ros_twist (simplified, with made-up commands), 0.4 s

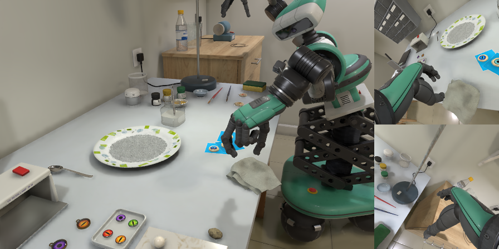R 521 28 323, 0 0 -100, 100 0 0, 96, tips 15 -12 123, 21 106 124, 4 106 125, -13 107 122, -28 104 102. L 304 853 91, 4 4 -100, -90 -44 -5, 38, tips 15 -20 125, 24 -73 126, 6 -73 125, -10 -40 66, -22 -40 59. Camera 210 1420 414, 35 -84 -42, -93 -37 -3

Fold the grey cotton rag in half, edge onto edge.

right_twist: {linear: {x: 0.000, y: 0.000, z: 0.000}, angular: {x: 0.00, y: 0.00, z: 0.00}}
right_gripper: {position: 0.096}
right_thumb: {thumb_x: 0.000, thumb_y: 0.000, thumb_z: 0.000}
right_index: {index_x: 0.000, index_y: 0.000, index_z: 0.000}
right_middle: {middle_x: 0.000, middle_y: 0.000, middle_z: 0.000}
right_ring: {ring_x: 0.000, ring_y: 0.000, ring_z: 0.000}
right_little: {little_x: 0.000, little_y: 0.000, little_z: 0.000}
left_twist: {linear: {x: -0.007, y: -0.051, z: -0.084}, angular: {x: -0.06, y: 0.07, z: 0.00}}
left_gripper: {position: 0.020}
left_thumb: {thumb_x: 0.002, thumb_y: -0.037, thumb_z: -0.009}
left_index: {index_x: -0.001, index_y: 0.020, index_z: -0.005}
left_middle: {middle_x: 0.000, middle_y: 0.016, middle_z: -0.005}
left_ring: {ring_x: -0.001, ring_y: 0.000, ring_z: -0.001}
left_little: {little_x: 0.001, little_y: 0.000, little_z: -0.001}
